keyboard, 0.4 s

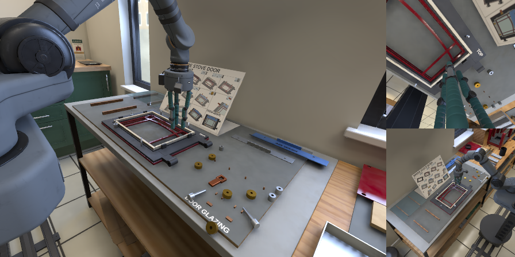R -40 296 663, 0 100 0, 70 0 71, 30. Base. Camera 385, 3 43 90, 100 -7 0

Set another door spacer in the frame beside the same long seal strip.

> d93 s23
